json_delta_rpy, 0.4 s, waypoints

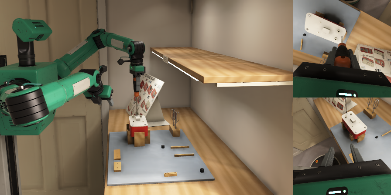R 419 -95 252, 20 74 -64, 96 -27 -1, 46. L 551 190 266, -1 0 -100, -31 95 0, 32. Base. Camera 595 -1499 577, 0 98 -21, 100 -1 -1

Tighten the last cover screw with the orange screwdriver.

{"right": {"position": {"x": -0.2, "y": -0.1, "z": 0.2}}, "left": {"position": {"x": -0.8, "y": -0.3, "z": -1.3}, "rotation": {"roll": 0.4, "pitch": -0.1, "yaw": 48.0}, "grip": 0.21}}
